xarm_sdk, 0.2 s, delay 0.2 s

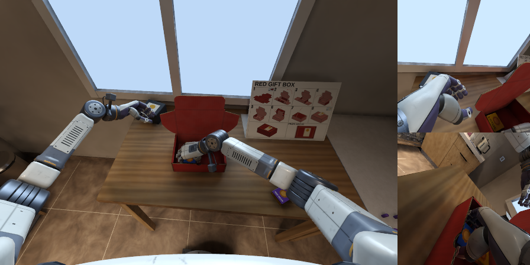R 525 43 23, 17 5 -98, 1 100 5, 52, tips 15 14 124, 21 81 125, 4 81 125, -12 80 122, -27 82 109. L 654 216 188, -6 -76 -64, -100 8 0, 28, tips 15 -25 125, 21 -69 125, 4 -68 125, -12 -69 122, -28 -71 109. Base. Head 0 50. Camera 127 0 709, 64 0 -77, 0 -100 0
right.set_servo_cartesian([525.0, 43.2, 23.3, 177.2, 9.8, 179.0])
right.set_gripper_position(461)
right.move_thumb(14.8, 13.6, 124.2)
right.move_index(21.5, 80.5, 125.3)
right.move_middle(3.9, 80.8, 124.9)
right.move_ring(-12.3, 80.4, 121.7)
right.move_little(-27.2, 81.9, 109.1)
left.set_servo_cartesian([653.8, 216.2, 188.2, 179.7, -50.0, -94.2])
left.set_gripper_position(249)
left.move_thumb(15.3, -25.3, 124.7)
left.move_index(21.2, -68.7, 125.2)
left.move_middle(4.3, -68.2, 125.0)
left.move_ring(-12.5, -69.0, 121.8)
left.move_little(-27.9, -71.4, 109.1)
base.move(0.0, 0.0, 0.0)
head.move(0.0, 49.9)

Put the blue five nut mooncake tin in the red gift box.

right.set_servo_cartesian([524.9, 42.4, 23.1, 177.2, 9.9, 178.9])
right.set_gripper_position(436)
right.move_thumb(14.8, 12.6, 124.2)
right.move_index(21.5, 81.6, 125.2)
right.move_middle(3.9, 81.9, 124.9)
right.move_ring(-12.3, 81.4, 121.7)
right.move_little(-27.2, 82.8, 109.1)
left.set_servo_cartesian([653.7, 215.9, 188.3, 179.7, -50.0, -94.2])
left.move_thumb(15.4, -24.9, 123.8)
left.move_index(20.9, -69.0, 125.2)
left.move_middle(4.4, -67.9, 125.1)
left.move_ring(-12.5, -69.0, 121.9)
left.move_little(-27.9, -71.6, 109.2)
base.move(0.1, 0.0, 0.0)
